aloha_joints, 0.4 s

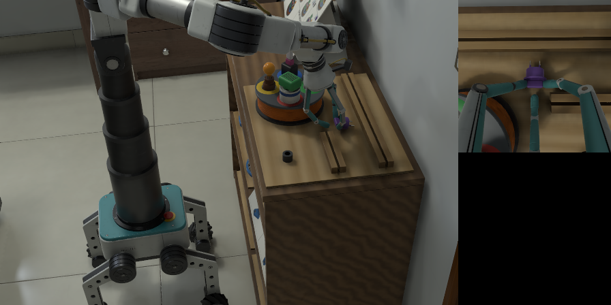R joints 94 51 -121 93 -104 50 -7, 580 -260 34, 28 0 -96, -53 -84 -15, 28, tips 0 -22 199, 19 12 200, -14 8 198. Torso joints 447. Base. Camera 113 -1674 1174, 9 76 -64, 99 -16 -5
[1.645, 0.883, -2.115, 1.627, -1.809, 0.880, -0.118, 0.16, 0.000, -0.022, 0.199, 0.019, 0.012, 0.200, -0.014, 0.008, 0.198, 0.447, 0.000, 0.000, 0.000]

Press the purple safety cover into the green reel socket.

[1.610, 0.785, -2.065, 1.366, -1.497, 1.043, -0.445, 0.07, 0.000, -0.018, 0.198, 0.014, 0.007, 0.198, -0.014, 0.008, 0.199, 0.447, 0.000, 0.000, 0.000]
